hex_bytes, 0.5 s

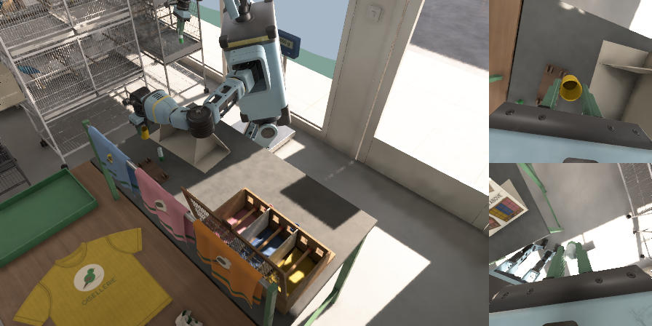R -353 879 1860, -22 96 -15, -56 1 83, 21. L -458 1049 1227, -18 97 14, 63 0 78, 37. Base. Camera 1242, 0 72 70, 100 0 0

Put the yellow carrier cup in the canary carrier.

800800800800800800D913D38886418CB80C423B1A800800800
